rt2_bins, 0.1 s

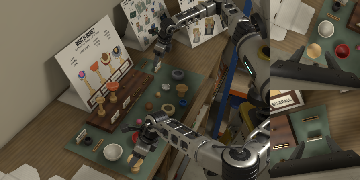R 361 -458 71, 15 -9 -98, -52 -85 0, 72. L 524 161 97, 32 -12 -94, -37 -93 0, 70. Base. Camera 569 846 992, -5 -76 -65, -100 7 0

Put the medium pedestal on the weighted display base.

0 129 129 128 128 128 128 88 127 130 128 128 128 130 93 128 128 127
